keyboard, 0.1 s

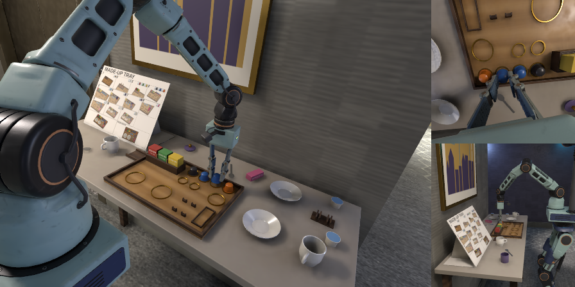R 54 468 677, 0 100 0, -92 0 39, 27. Base. Camera 521, 5 46 89, 99 -10 0

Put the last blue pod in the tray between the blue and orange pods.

> f3 x4
